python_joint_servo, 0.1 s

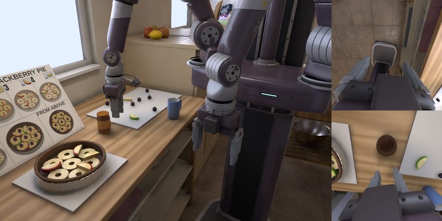R joints 51 24 44 96 1 16 10, 271 -450 104, 1 0 -100, -89 -46 -1, 38. L joints -33 20 39 98 0 23 32, 350 2 143, 0 0 -100, 0 -100 0, 94. Torso joints 779. Base. Camera 849 201 502, -74 -53 -42, -59 81 0
right.servo_j([0.896, 0.411, 0.760, 1.682, 0.018, 0.284, 0.181])
right.gripper.move(0.038)
left.servo_j([-0.570, 0.344, 0.689, 1.715, 0.004, 0.393, 0.566])
left.gripper.move(0.094)
torso.move(0.779)
base.move(0.000, 0.000, 0.000)

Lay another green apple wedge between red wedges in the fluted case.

right.servo_j([1.057, 0.393, 0.783, 1.719, -0.028, 0.245, 0.274])
left.servo_j([-0.571, 0.344, 0.689, 1.715, 0.002, 0.393, 0.569])
